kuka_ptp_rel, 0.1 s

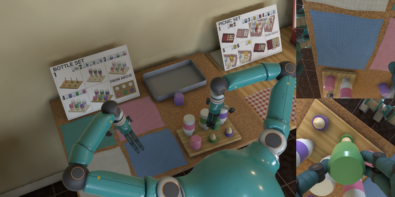R joints 133 78 -78 132 -64 89 138, 359 -160 165, 0 -1 -100, -58 82 -1, 39, tips 0 -29 145, 12 28 146, -12 28 146. L joints 140 93 -95 116 -55 79 49, 434 219 193, -1 -31 -95, 100 -1 0, 126, tips 0 75 145, 12 -74 147, -12 -74 147. Torso joints 375. Base. Camera -442 486 1405, 63 -26 -73, -43 -90 -6

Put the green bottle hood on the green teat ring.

R: PTP_REL {A1 -0.89, A2 -0.26, A3 -0.66, A4 0.66, A5 -1.34, A6 -1.01, A7 0.48}
R: GRIP(24.8)
